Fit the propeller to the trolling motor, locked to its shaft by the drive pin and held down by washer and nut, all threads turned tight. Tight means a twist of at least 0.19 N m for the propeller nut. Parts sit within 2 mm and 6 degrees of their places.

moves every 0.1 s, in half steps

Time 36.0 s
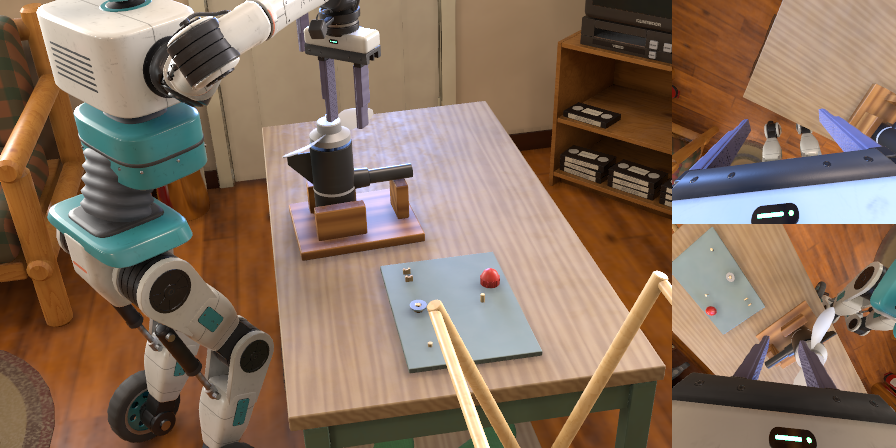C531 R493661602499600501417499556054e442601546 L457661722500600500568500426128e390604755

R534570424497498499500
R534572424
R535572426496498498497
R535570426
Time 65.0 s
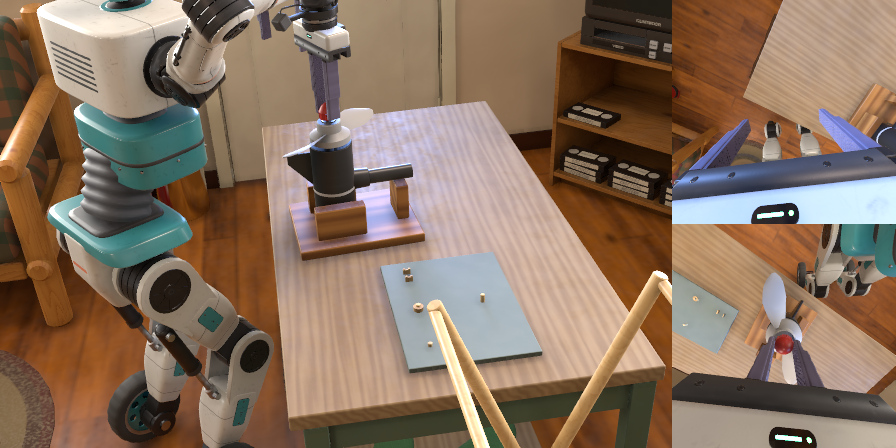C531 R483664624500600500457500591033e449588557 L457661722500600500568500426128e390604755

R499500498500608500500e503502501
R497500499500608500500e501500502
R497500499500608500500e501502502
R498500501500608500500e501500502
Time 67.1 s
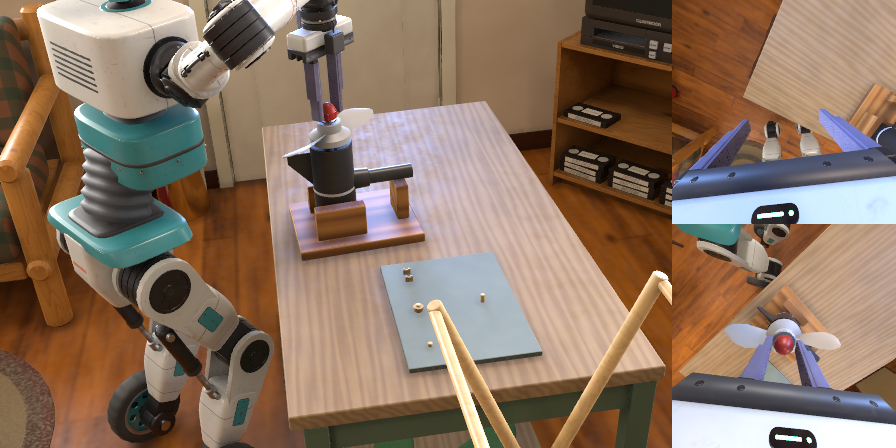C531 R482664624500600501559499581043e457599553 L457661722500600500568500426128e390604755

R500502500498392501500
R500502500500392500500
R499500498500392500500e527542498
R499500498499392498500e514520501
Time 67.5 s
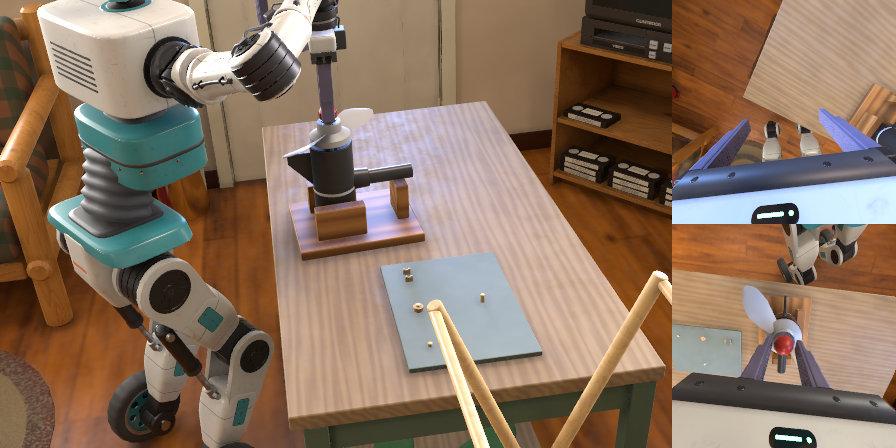C531 R482664624500600501482499598043e465611552 L457661722500600500568500426128e390604755

R500500500500392500500e505506501
R500500500498392501500e501498502
R500500500498394501500e498494501
R500500500500394500500e500500500
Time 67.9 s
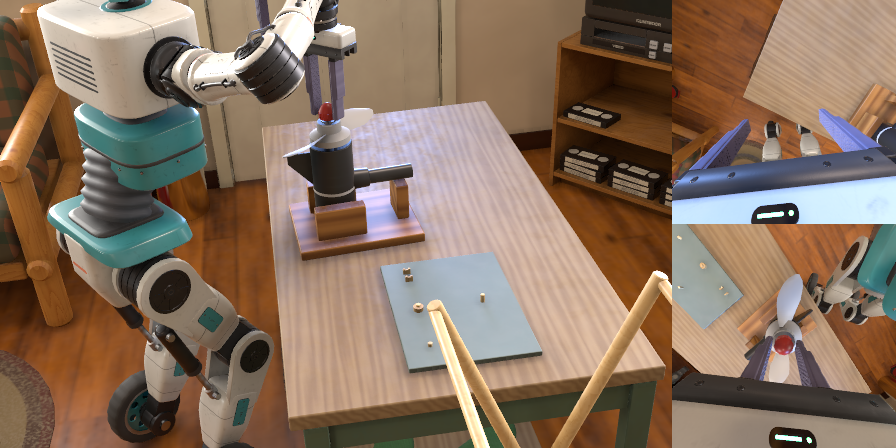C531 R482664624500600500416500554043e465611553 L457661722500600500568500426128e390604755

R500500500500392500500e502502499
R500500500500390500500e499498498
R500500500500392500500e497496499
R500500500500392500500e499500498
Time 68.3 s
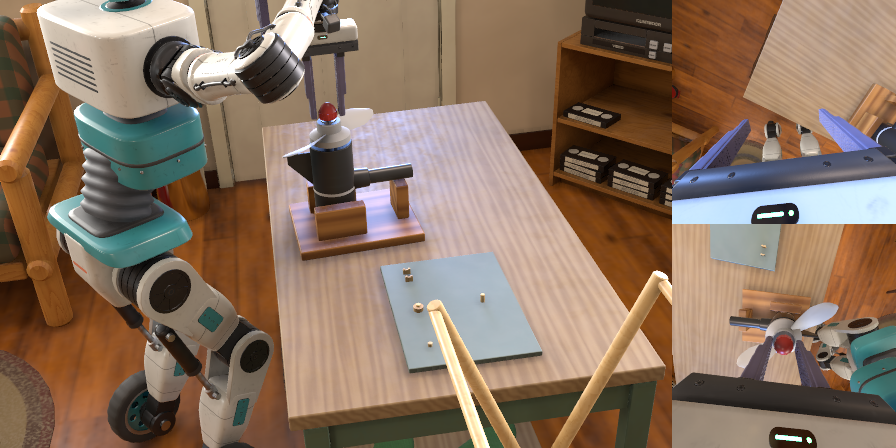C531 R482664624500600500403500476043e465611553 L457661722500600500568500426128e390604755

R500500500500392500500e500500500
R500500500500392500500e497496499
R500500500500392500500e497496499
R500500500500392500500e502504499
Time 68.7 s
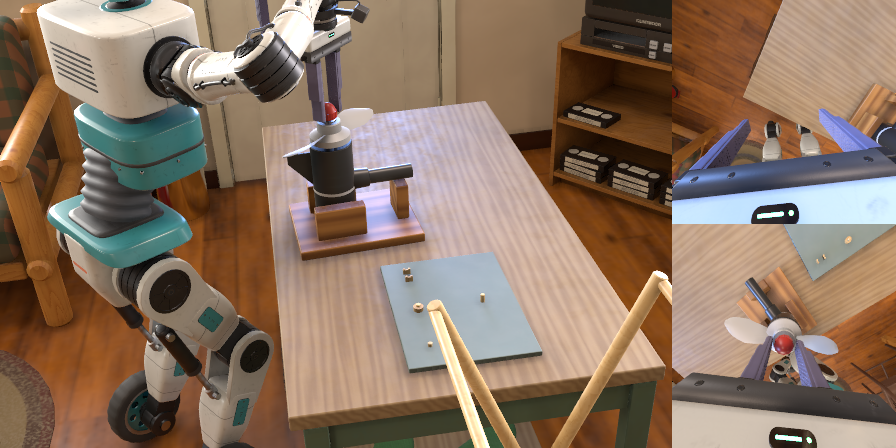C531 R482664624500600500452500413043e465610553 L457661722500600500568500426128e390604755

R500500500500392500500e502504499
R500500500500392500500e499500498
R500500500500392500500e497496499
R500500500500394500486e504508500
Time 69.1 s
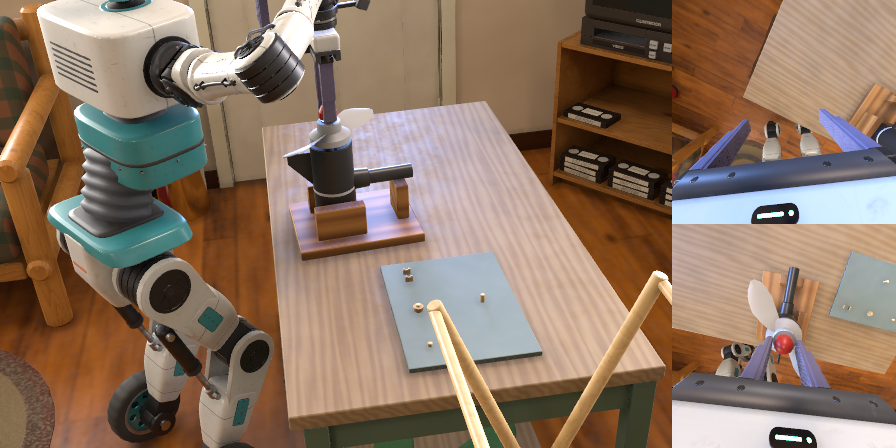C531 R482664624500600500531500405043e465611553 L457661722500600500568500426128e390604755

R500500500500408500500
R501500502501428502500e520532502
R501500502501458502500
R501500502500486500492
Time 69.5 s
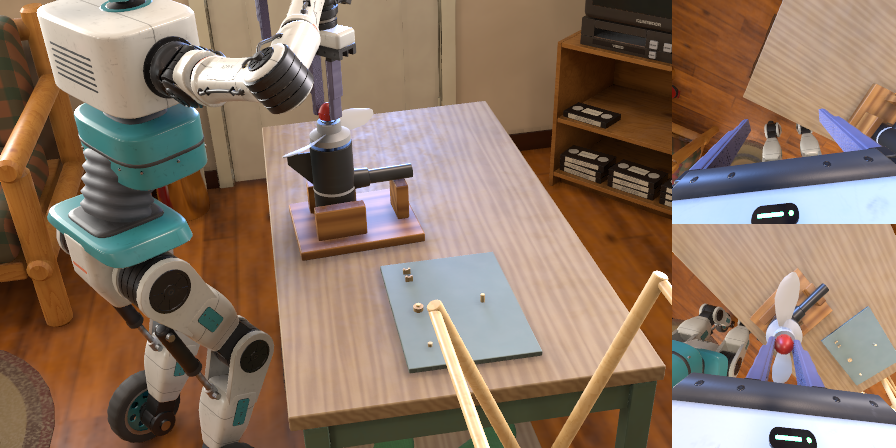C531 R482664624500600500575500434033e468616553 L457661722500600500568500426128e390604755

hold
hold
R500500500500502500504
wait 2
R501500502500530500500
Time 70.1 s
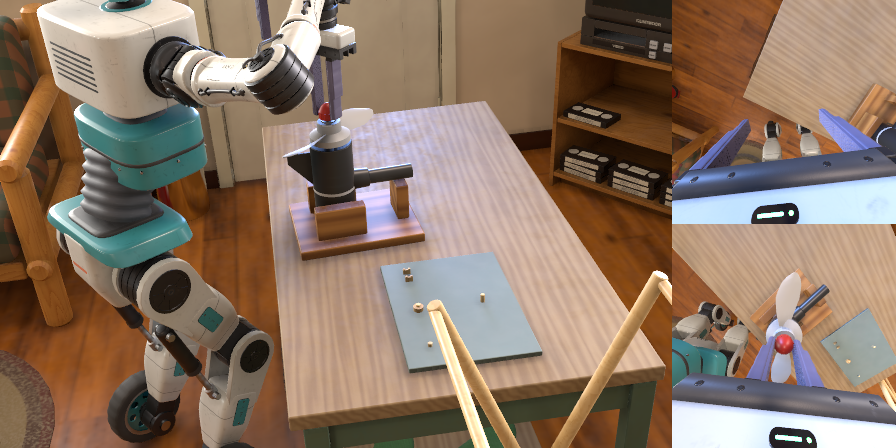C531 R482664624500600500574500433033e468616553 L457661722500600500568500426128e390604755

R501500502500562500500
R501502502502586499500e469458495
R500502500500600500500
R500502500500606500500e460442503
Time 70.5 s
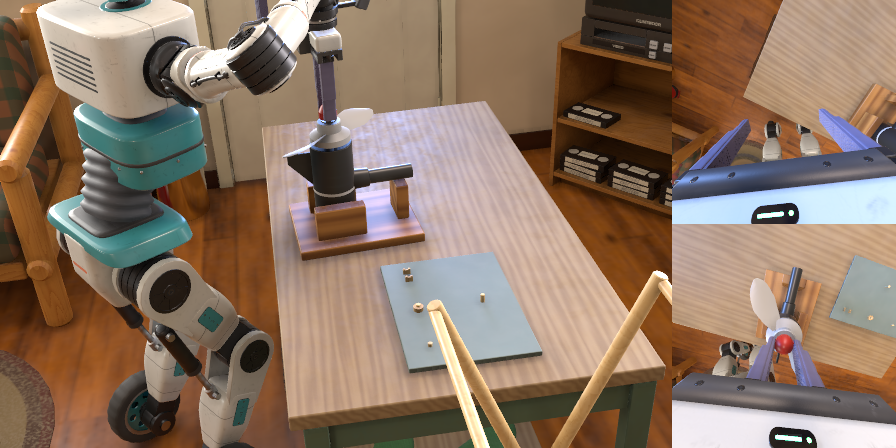C531 R482664624500600500516500401033e463607552 L457661722500600500568500426128e390604755

R500502500500608500500
R500502500500608500500e459440513
R500500500500606500500
R500500500500606500500
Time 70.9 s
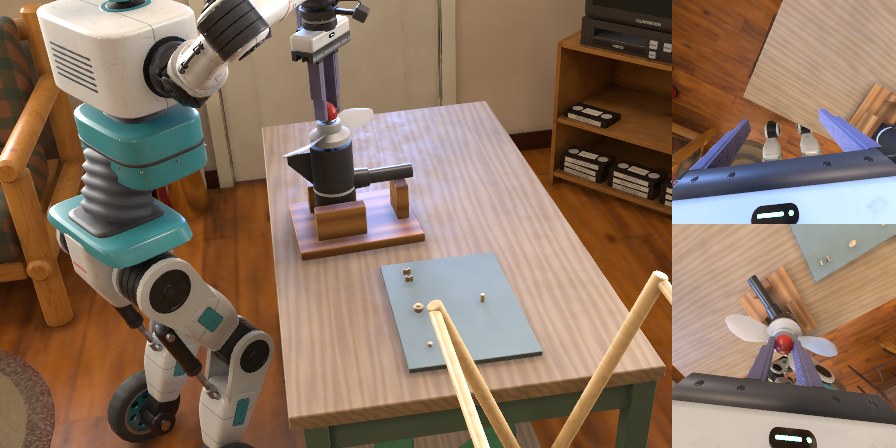C531 R482664624500600500439500421033e454595555 L457661722500600500568500426128e390604755

R502500499500608500500
R502500499500608500500e480470514
R500500500497608499500e498492504
R499500498500608500500e499500503
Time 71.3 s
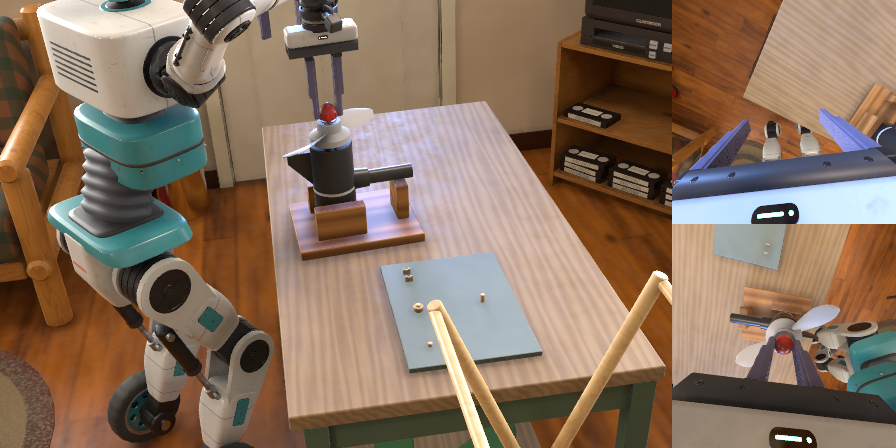C531 R482664624500600500400500490033e449588557 L457661722500600500568500426128e390604755

R499500498500608500500e498500501
R499500498500608500500e502502499
R499500498500608500500e506506499
R499500498500608500500e503502501
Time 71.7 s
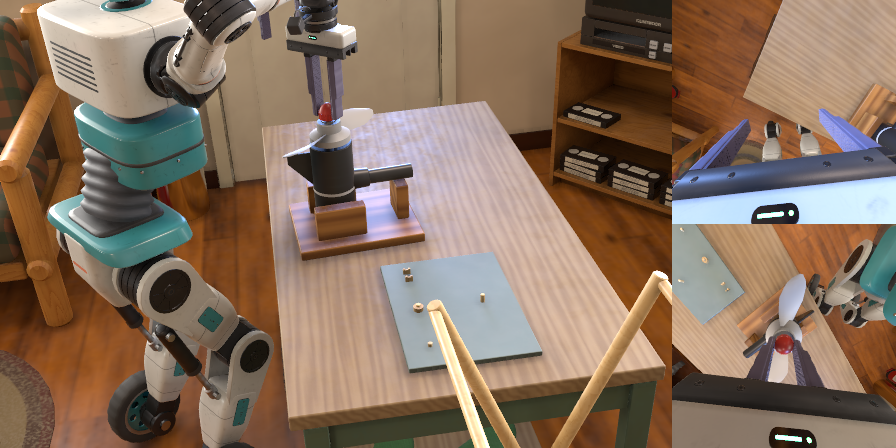C531 R483664624500600500425500566033e449589557 L457661722500600500568500426128e390604755

R499500498500606500500e503502501
R499500498500606500500e498496504
R499500498500608500500e499498503
R497500499500608500500e499498503
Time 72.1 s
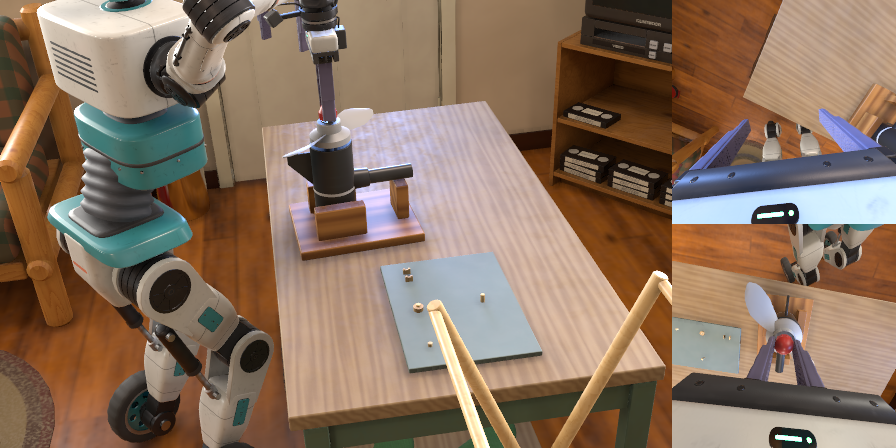C531 R483664624501600500496500600033e449588557 L457661722500600500568500426128e390604755

R497500499501608502500e500500500
R497500499501608502500e503502501
R498500501500608500500e505506497
R498500501500608500500e502504499
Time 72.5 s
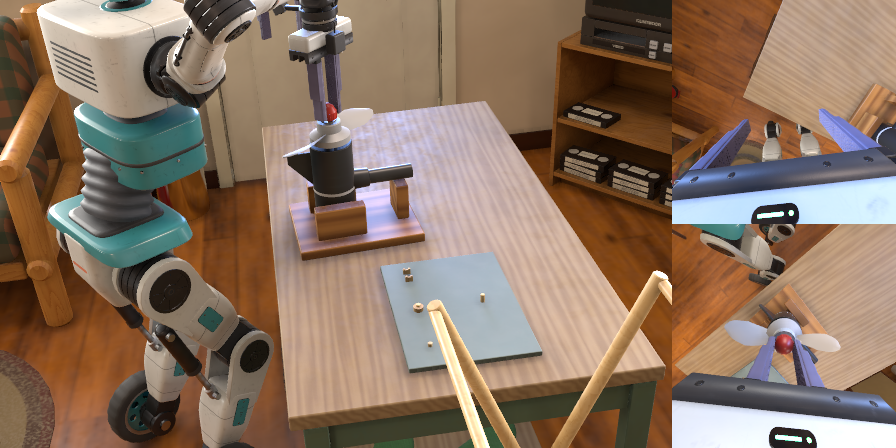C531 R483664624500600500570500571033e449588557 L457661722500600500568500426128e390604755

R498500501501606502510e498500501
R498500501500592500509e493490504
R498500501500572500500e500498500
R498500501500542500500
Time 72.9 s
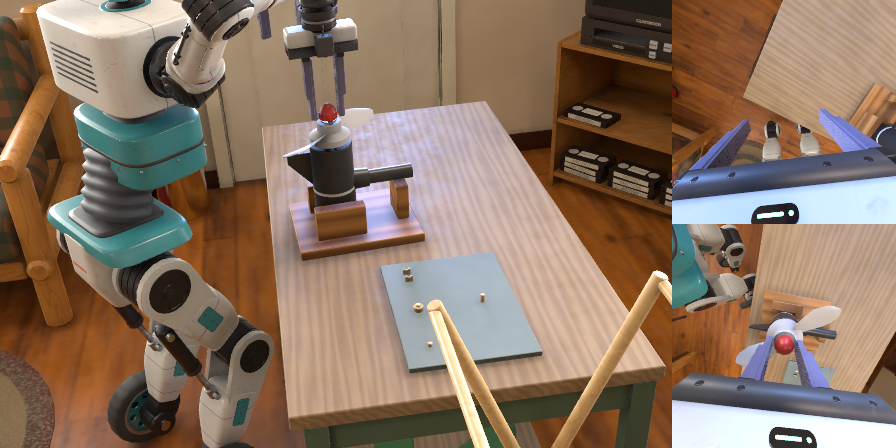C531 R482664624500600500598500521042e449587558 L457661722500600500568500426128e390604755

hold
hold
hold
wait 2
R500500500500470500500
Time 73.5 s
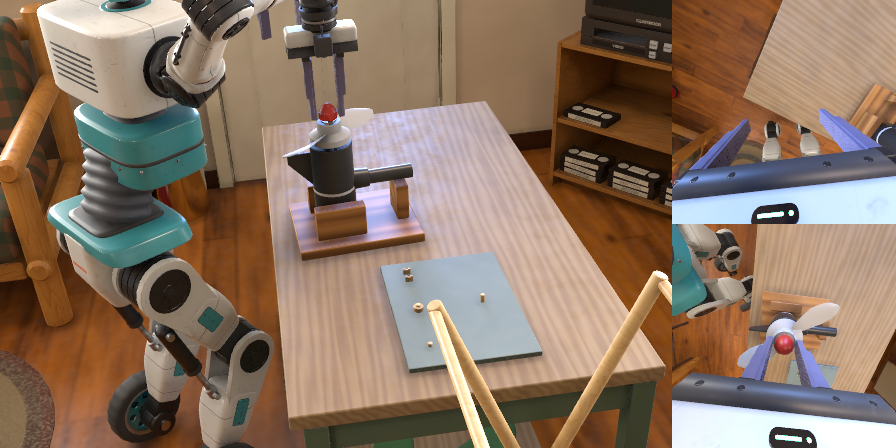C531 R482664624500600500599500515042e449587558 L457661722500600500568500426128e390604755

R500500500500438500500
R502502499500414500500
R502500499500400500500
R501500502500394500500
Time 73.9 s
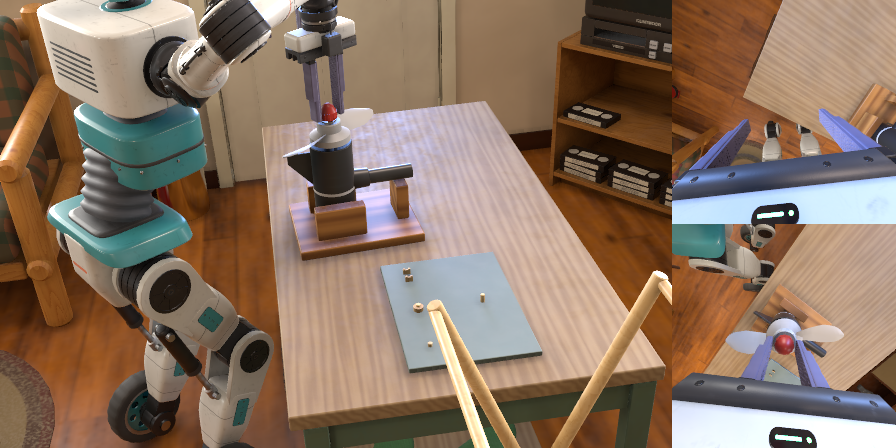C531 R482664624500600500573500568042e456597554 L457661722500600500568500426128e390604755

R500500500500394500500
R500500500498392501500
R500500500498392501500
R500502500500392500500e523536500
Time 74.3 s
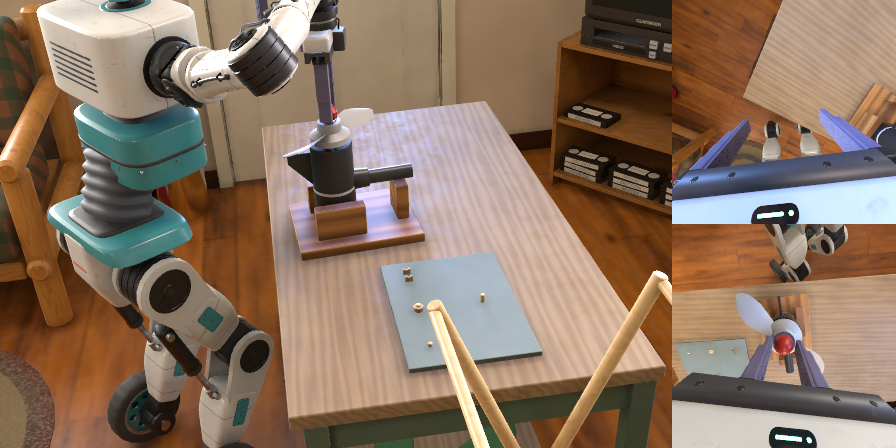C531 R482664624500600500500500600042e464609553 L457661722500600500568500426128e390604755

R500500500500392500500e507512500
R499500498500392500500e501502502
R500500500500392500500e503504501
R500500500500392500500e498496501
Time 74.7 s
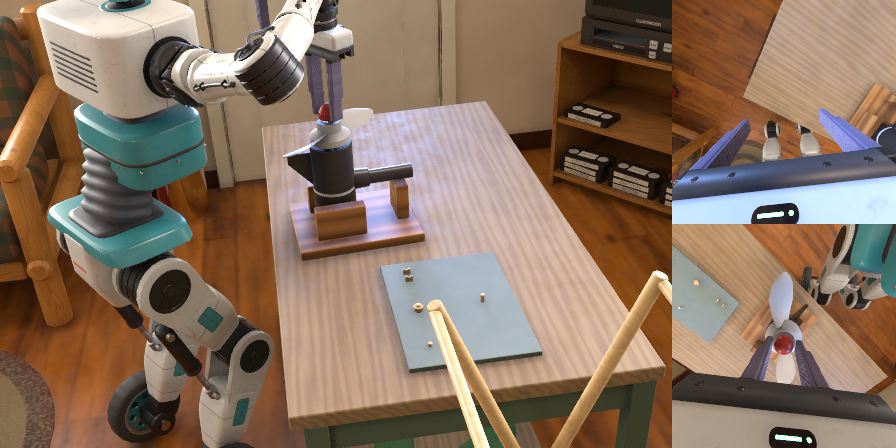C531 R482664624500600500427500569042e465612552 L457661722500600500568500426128e390604755

R500500500500392500500e497492502
R500500500500392500500e501498502
R500500500499392498500e503502501
R500502500499392498500e498496501
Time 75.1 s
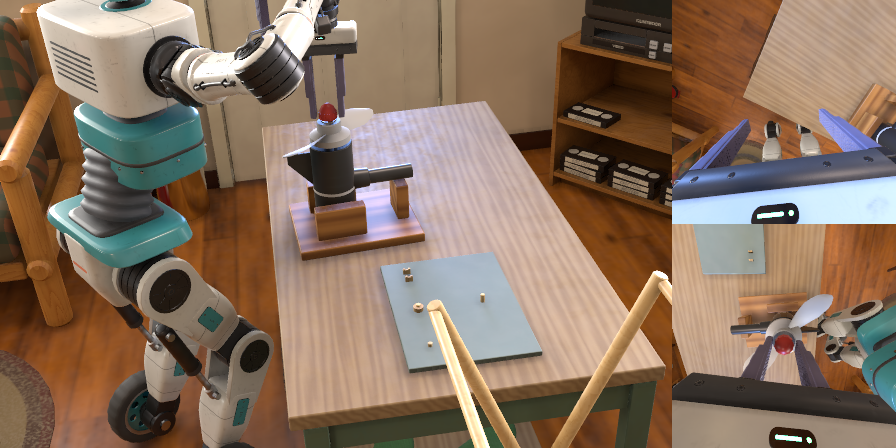C531 R482664624500600500400500494042e465611552 L457661722500600500568500426128e390604755

R500500500500392500500e497496499
R500498500500392500500e500500500
R500500500500392500500e503504501
R500502500500392500500e503506501
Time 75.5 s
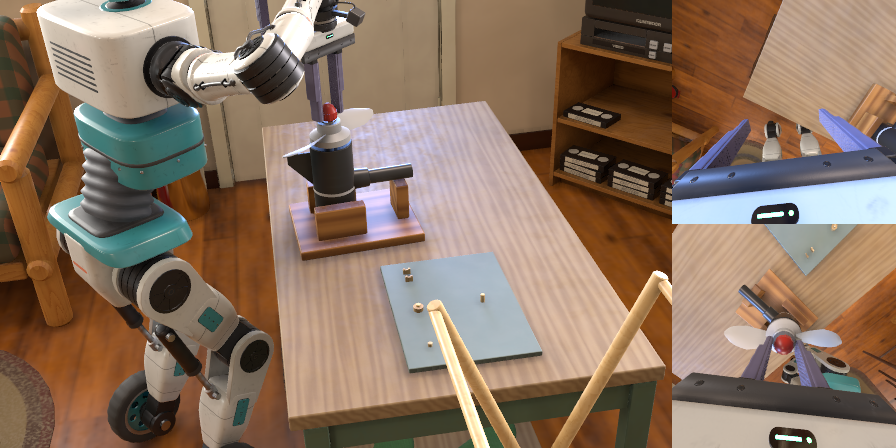C531 R482664624500600500436500423042e465611553 L457661722500600500568500426128e390604755

R500500500500392500500e504508500
R500500500500392500500e503504501
R500500500500392500500e497496499
R500500500500392500500e497496499
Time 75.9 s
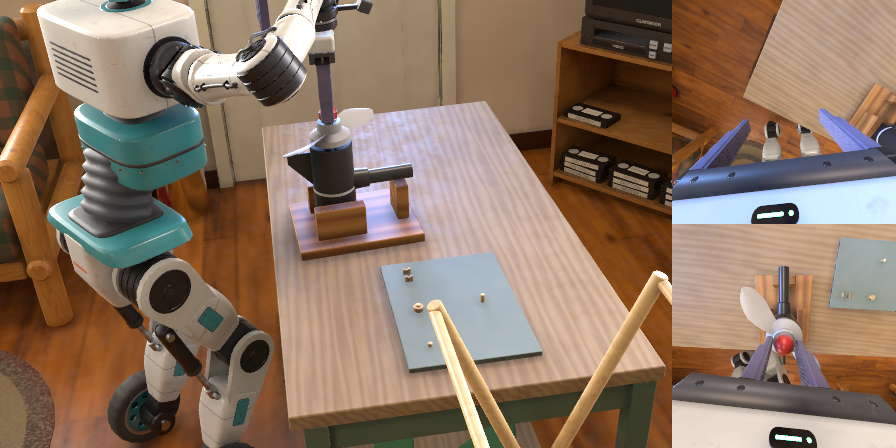C531 R482664624500600500513500401042e466612553 L457661722500600500568500426128e390604755

R500500500500394500487e504508500
R500500500500408500500
R500500500500428500500
R500500500500458500500
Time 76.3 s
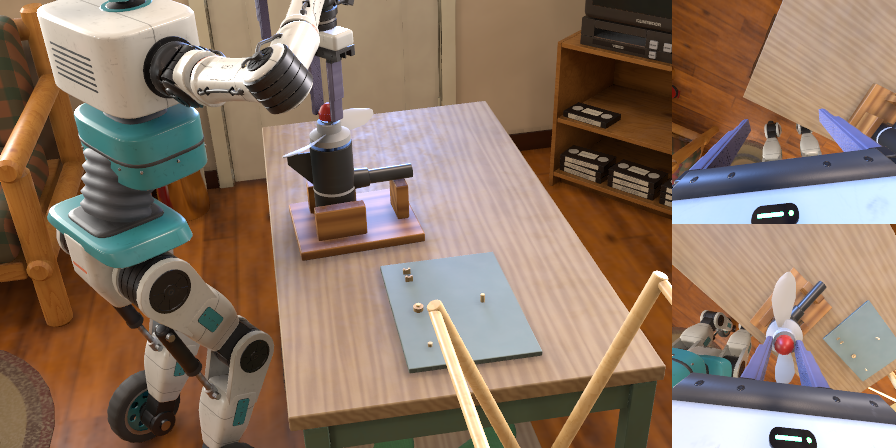C531 R482664624500600500573500431042e469617553 L457661722500600500568500426128e390604755

hold
R500500500500498500492
hold
hold
R500500500500500500504
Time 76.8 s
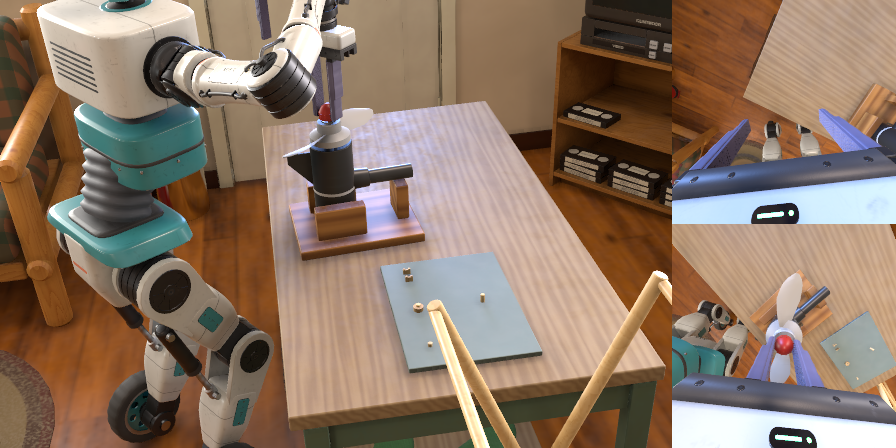C531 R482664624500600500577500436033e469618553 L457661722500600500568500426128e390604755

Re496492500
hold
hold
R500500500500530500500
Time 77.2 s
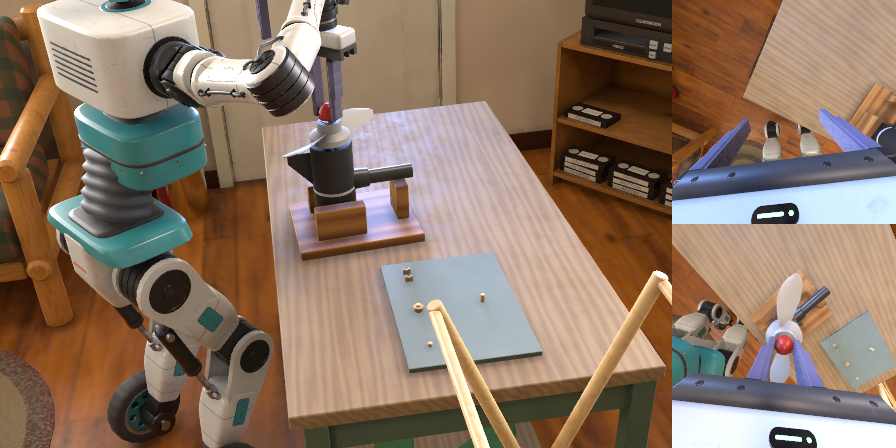C531 R482664624500600500577500437033e469617553 L457661722500600500568500426128e390604755

R500500500500562500500
R500500500500586500500
R500500500500600500500e465444500
R500500500500606500500
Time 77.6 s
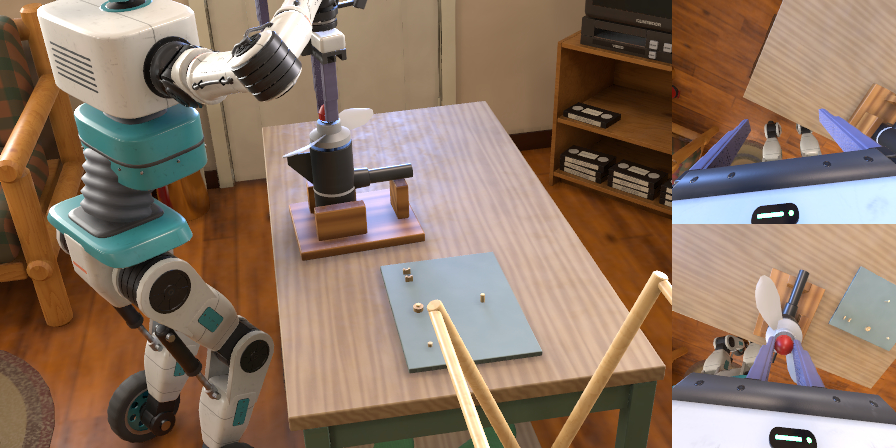C531 R482664624500600500528500404033e463608552 L457661722500600500568500426128e390604755

R500500500500608500500
R500500500500608500500e459440510
R500500500500608500500
R500500500500608500500e457442518
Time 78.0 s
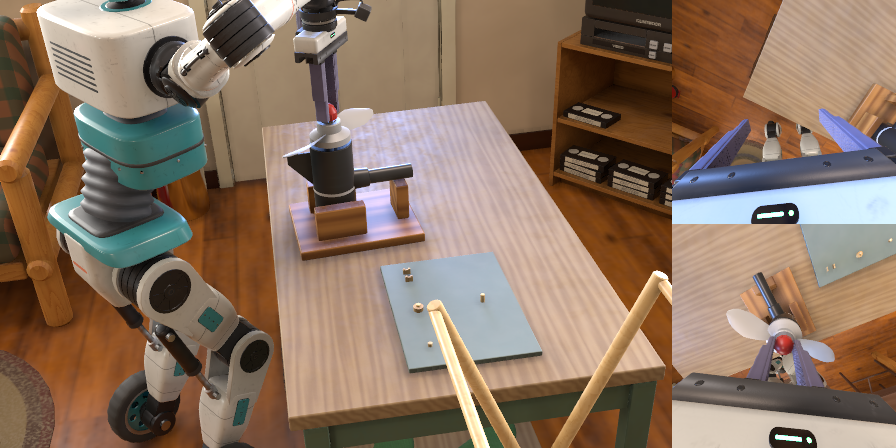C531 R482664624500600500449500414033e455595554 L457661722500600500568500426128e390604755

R500500500500608500500
R500500500500608500500e476468514
R500500500500608500500e493490504
R500500500500608500500e502502499
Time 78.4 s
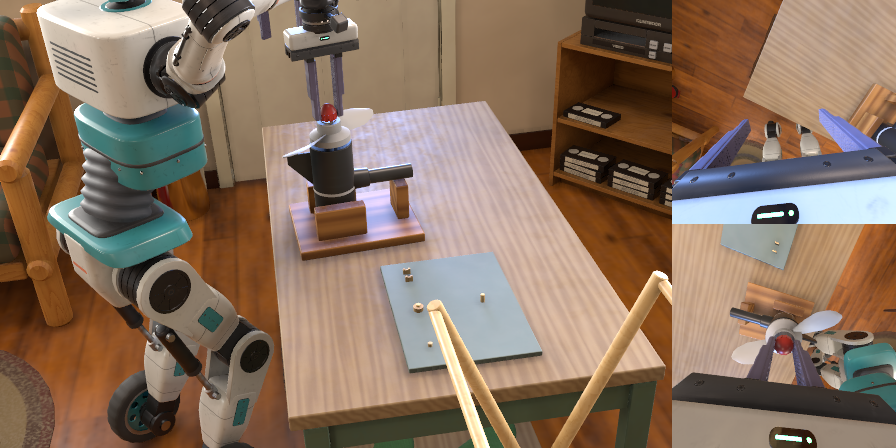C531 R482664624500600500402500479033e449588557 L457661722500600500568500426128e390604755

R500500500500608500500e505506497
R500500500500608500500e502502499
R500500500500608500500e502502499
R500500500500608500500e498498501
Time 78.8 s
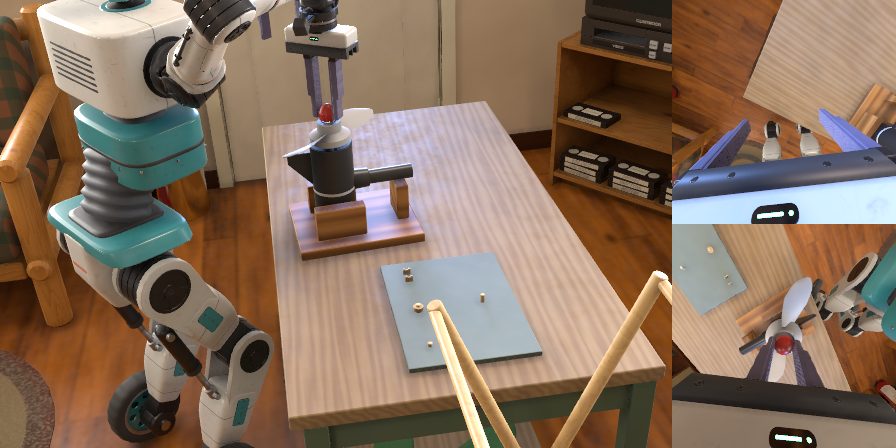C531 R482664624500600500418500557033e450588557 L457661722500600500568500426128e390604755

R500500500500608500500e498498501
R500500500500608500500e502502499
R500500500500608500500e502502499
R500500500500608500500e500500500
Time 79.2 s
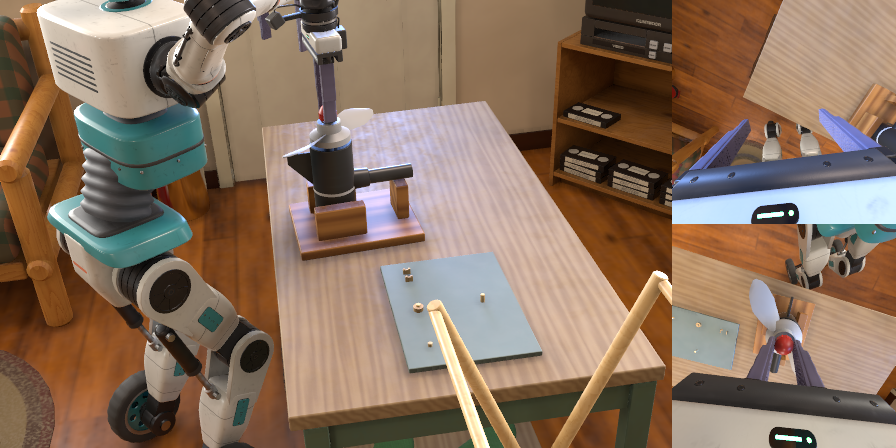C531 R482664624500600500485500599033e449588557 L457661722500600500568500426128e390604755

R500500500500610500500e502502499
R500500500500610500500e500500500
R500500500500608500500e500500500
R500500500500608500500e497496502
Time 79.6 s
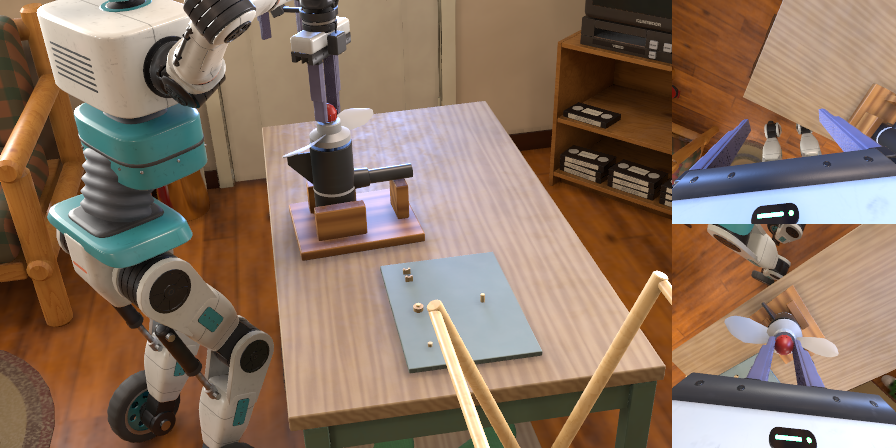C531 R482664624500600500562500578033e449588557 L457661722500600500568500426128e390604755

R500500500500606500510e498496501
R500500500500592500509e503504498
R500500500500572500500
R500500500500542500500e492490507
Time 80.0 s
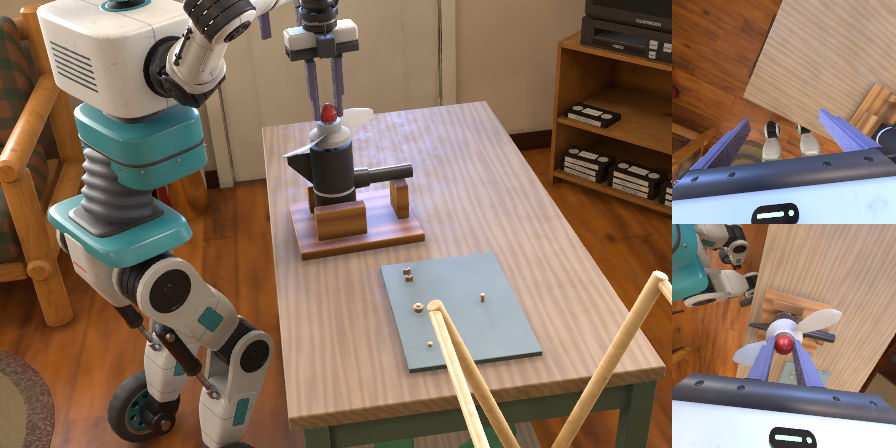C531 R482665624500600500598500521033e449587558 L457661722500600500568500426128e390604755

hold
R500500500500502500500
hold
hold
hold
